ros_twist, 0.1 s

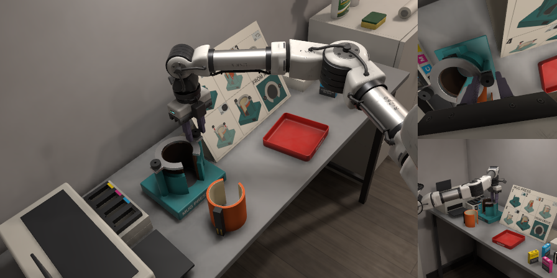R 795 270 165, 0 -1 -100, 38 -93 1, 36. Base. Camera 43 439 816, 72 -20 -66, -36 -93 -12

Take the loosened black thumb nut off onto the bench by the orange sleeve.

twist: {linear: {x: 0.000, y: 0.000, z: 0.000}, angular: {x: 0.05, y: -0.01, z: -2.15}}
gripper: {position: 0.036}
cmd_vel: {linear: {x: 0.000, y: 0.000}, angular: {z: 0.00}}
